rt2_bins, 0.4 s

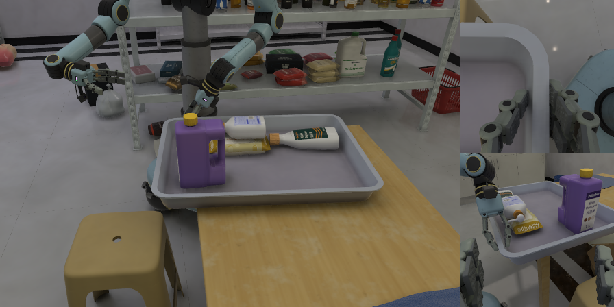R 436 -2 822, -25 96 -16, 97 25 0, 104. L 279 170 668, 35 -44 -83, -80 -59 -2, 19. Camera 1231 1006 1311, -70 -48 -52, -56 83 0

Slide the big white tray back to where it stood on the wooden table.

0 128 128 128 128 128 128 0 133 142 128 128 128 126 222
